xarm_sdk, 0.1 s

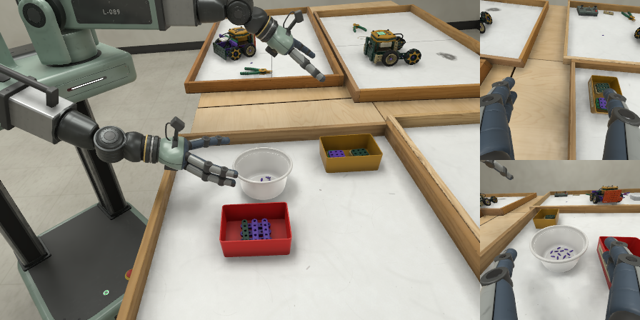R 573 253 102, 58 76 -29, 80 -61 0, 126, tips 0 -75 146, 12 74 147, -12 74 147. L 549 604 198, 51 56 -65, 74 -67 0, 126, tips 0 75 145, 12 -74 146, -12 -74 147. Camera 1048 -123 524, -61 54 -58, 70 71 -8
right.set_servo_cartesian([572.8, 253.0, 102.1, 179.5, -73.0, 53.2])
right.set_gripper_position(850)
right.move_thumb(0.0, -74.9, 145.6)
right.move_index(11.5, 73.7, 146.7)
right.move_middle(-11.5, 73.7, 146.7)
left.set_servo_cartesian([548.9, 603.7, 197.5, 179.7, -49.3, 47.9])
left.set_gripper_position(850)
left.move_thumb(0.0, 75.1, 145.4)
left.move_index(11.5, -74.3, 146.5)
left.move_middle(-11.5, -74.2, 146.6)

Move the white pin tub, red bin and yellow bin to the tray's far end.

right.set_servo_cartesian([573.1, 253.0, 97.5, 179.5, -73.0, 53.2])
right.move_index(11.5, 73.6, 146.8)
right.move_middle(-11.5, 73.6, 146.8)
left.set_servo_cartesian([548.9, 603.1, 197.5, 179.7, -49.3, 47.8])
left.move_thumb(0.0, 75.0, 145.4)
left.move_index(11.5, -74.2, 146.5)
left.move_middle(-11.5, -74.1, 146.7)
